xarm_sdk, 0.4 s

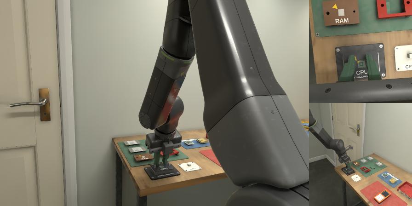R 541 66 857, 36 0 -93, 23 -97 9, 21. Camera -103 189 1177, 98 -14 -17, -14 -99 3
arm.set_servo_cartesian([541.4, 65.6, 857.4, 174.6, -20.2, 15.4])
arm.set_gripper_position(159)

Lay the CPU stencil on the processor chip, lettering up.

arm.set_servo_cartesian([566.7, 76.1, 883.6, 174.9, -18.1, 24.3])
arm.set_gripper_position(446)
